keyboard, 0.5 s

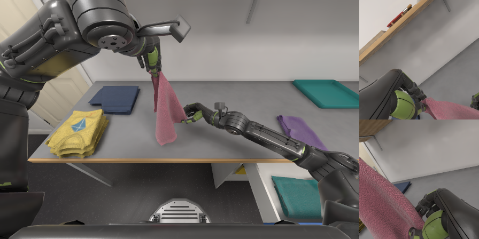R 16 402 370, -87 49 0, -4 -8 100, 34, tips 15 22 125, 21 71 125, 4 72 125, -12 71 122, -28 74 109. L -72 181 367, 3 95 31, -8 31 -95, 2, tips 12 -34 125, 21 -50 126, 4 -52 127, -13 -49 123, -28 -49 109. Base. Head 0 49. Camera 1354, 0 75 66, 100 0 0

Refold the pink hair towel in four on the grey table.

R> x16 thumb 0 7 0 index 0 -7 0 middle 0 -6 0 ring 0 -8 0 little 0 -8 0 L> x2
